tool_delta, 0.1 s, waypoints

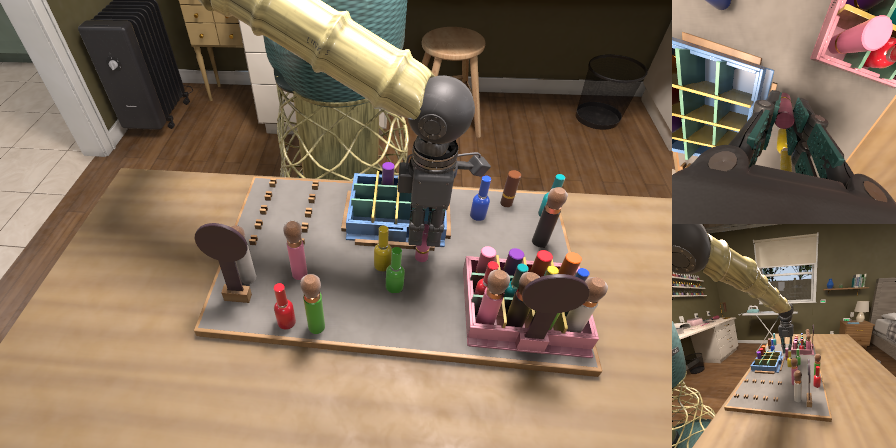R 120 588 540, 0 100 0, -13 0 -99, 19. Camera 679, -3 72 69, 100 5 0

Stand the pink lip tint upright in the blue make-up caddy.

R491487446500501501496
